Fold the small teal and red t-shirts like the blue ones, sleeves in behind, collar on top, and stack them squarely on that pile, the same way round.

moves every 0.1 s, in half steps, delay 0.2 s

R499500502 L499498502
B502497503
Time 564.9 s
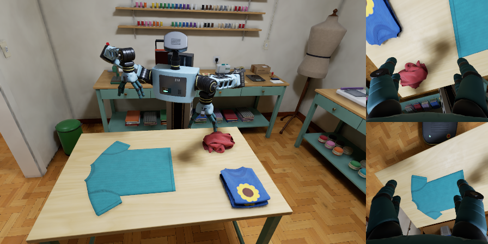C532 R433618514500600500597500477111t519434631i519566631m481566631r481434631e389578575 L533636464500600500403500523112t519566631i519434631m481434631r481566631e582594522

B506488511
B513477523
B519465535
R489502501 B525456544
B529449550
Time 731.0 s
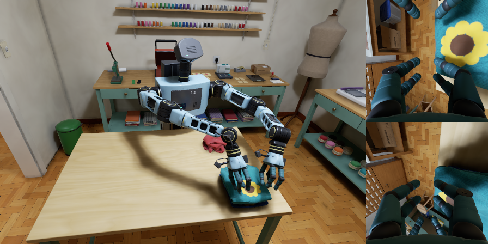C532 R569664391525580446489558581025t519479631i519521631m481521631r481480631e488613458 L600663395478578441489558581025t519521631i519480632m481480631r481521632e611627504

R494500505 L497498503
hold
L497498503
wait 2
R494494505t500493500i500507500m500507500r500492500 L498494506t500508500i500492500m500492500r500507500
R492490506 L498490508
R488480511i500507500 L498480512t500506500
R485472514 L500472515
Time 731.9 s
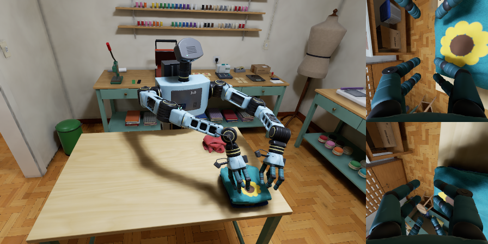C532 R569664391525580446489558581027t519478631i519521631m481521631r481479631e488613457 L600663396478578442489558581027t519522631i519479632m481479631r481522632e611627505

R477460520 L502462521
R471454525m500501500 L502456528
R466450529 L504452535
R462452534502502501500 L504452539503500499500
R459460537508508500500 L505460544507496498500
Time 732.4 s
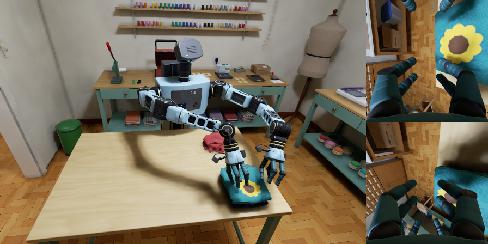C532 R566658394525580446489558581039t519472631i519528631m481528631r481472631e482608455 L601658399478578441489558581040t519528631i519472632m481472631r481528632e614626507

R458470539515518500500e479484493 L505470545513494498500e514474515
R458478541521526500500e481478500 L504478547520492496500
R456482541525532500500 L506482548525490495500
R455482543527534500500 L505482552529488494500
R453484544529536501500 L504482554529488494500
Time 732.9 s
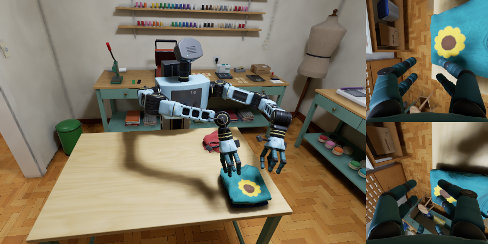C532 R558650402521583449496553585039t519472631i519528631m481528631r481472631e474602454 L602650407481582445488553584040t519528631i519472632m481472631r481528632e619621512

R452486546529536501500 L503484556529488494500
R450488547529538501500 L503486558529488494500
R449488549529538501500 L504488560529488494500
R448488551529538501500 L504488562529488494500
R446490552529536501500e471490497 L503490564529488494500
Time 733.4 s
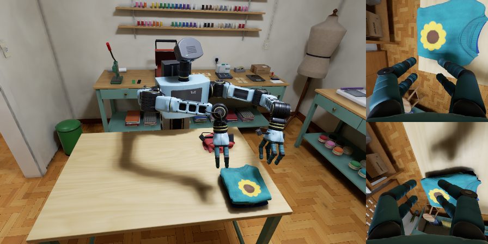C532 R549647411510592462519535592039t519472631i519528631m481528631r481472631e470598454 L604647419488592461482536591040t519528631i519472632m481472631r481528632e619616514

R445492554529536501500e467490498 L505490564529488494500
R443494555529536501500 L504492568529488494500
R443494555529536501500 L503494570529488494500
R443494553527534500500 L504494568527488494500
R446496550525532500500 L503494564525490495500
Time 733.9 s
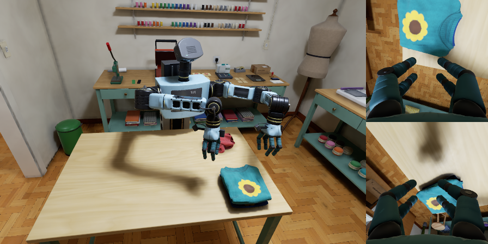C532 R538646422503598480543517589039t519472631i519528631m481528631r481472631e462596453 L606645432495598480475518595040t519528631i519472632m481472631r481528632e621613516

R455498544523528501500 L503496556520492496500
R461500538519522500500 L502498547518494497500
R473500527515516500500 L502500534513494498500
R481500519508510500500 L499500523509496499500
R488498511506506502500
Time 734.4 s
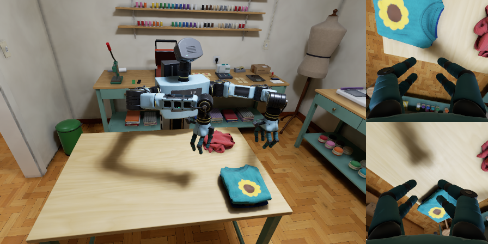C532 R528645432500600496561503579039t519472631i519528631m481528631r481472631e453597452 L607645445499600496468504595040t519528631i519472632m481472631r481528632e623613519

hold
hold
hold
hold
hold
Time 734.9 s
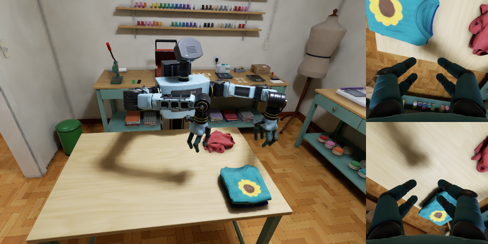C532 R526645435500600500565500576039t519472631i519528631m481528631r481472631e451597452 L607645448500600500467500594040t519528631i519472632m481472631r481528632e623613520

R500500500
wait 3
B499500500
B492501496
B480502488
B465504479
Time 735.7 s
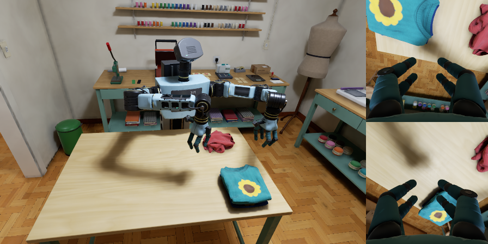C532 R526645435500600500565500576039t519472631i519528631m481528631r481472631e452597452 L607645448500600500467500594040t519528631i519472632m481472631r481528632e623613520

B452506473
B443508468
B438509464
B438509463
B441508466
